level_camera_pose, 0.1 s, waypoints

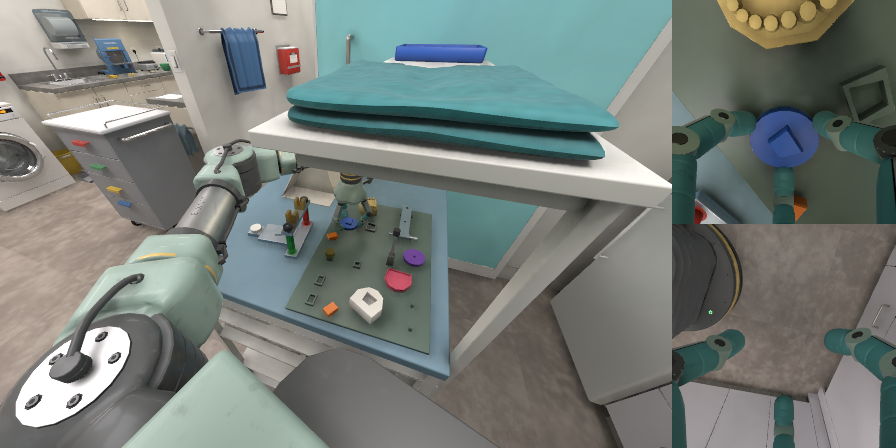R 481 423 -160, 0 100 0, 81 0 -59, 70, tips 0 -43 147, 38 22 147, -37 21 147. L 40 457 554, 0 100 0, 97 0 -24, 51, tips 0 34 146, 29 -17 146, -29 -17 146. Base. Head 34 40. Camera 479, 0 65 76, 100 0 0
R620606210500600500581500441070t500500500i500500500m500500500 L510614388500600500597500476051t500500500i500500500m500500500 B500500500 E500500

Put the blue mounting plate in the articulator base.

R621606210500600499581499441070i499500499m500499500 L510610389501600500597499476037t500496499i493504498m507504498 E497501
